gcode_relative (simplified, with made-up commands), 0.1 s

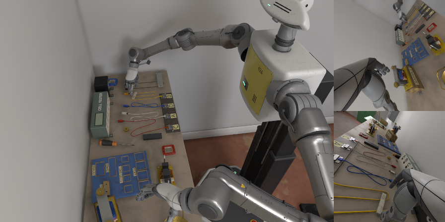R 630 -500 55, 0 0 -100, 44 90 0, 46, tips 12 8 134, 16 94 136, 7 47 80, -11 44 71. L 579 432 341, 47 18 -87, -50 86 -8, 104, tips 9 10 133, 25 -112 135, 6 -113 135, -11 -113 131. Base. Camera 592 756 1109, -10 -70 -71, -99 14 0

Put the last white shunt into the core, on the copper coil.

T1 G91 G1 X0.4 Y-0.2 Z-5.0 A0.0 B0.0 C0.0 S46.3
